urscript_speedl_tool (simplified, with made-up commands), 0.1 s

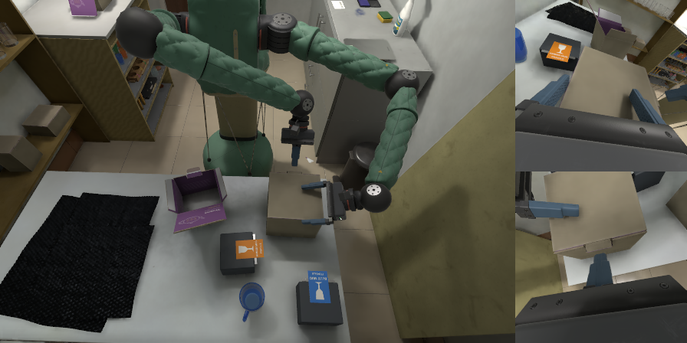R 141 739 553, -4 82 -57, -100 0 7, 0. L 163 745 388, -90 41 11, 7 -12 99, 110. Base. Camera 1657, 1 82 57, 100 -1 0

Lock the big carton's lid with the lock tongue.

right: speedl(in_tool([-0.024, 0.000, 0.042, 0.00, 0.00, 0.00]), a=5)
right: rq_move(255)
left: speedl(in_tool([0.000, 0.000, 0.000, 0.00, 0.00, 0.00]), a=5)
left: rq_move(1)
set_base([0.000, 0.000, 0.00])
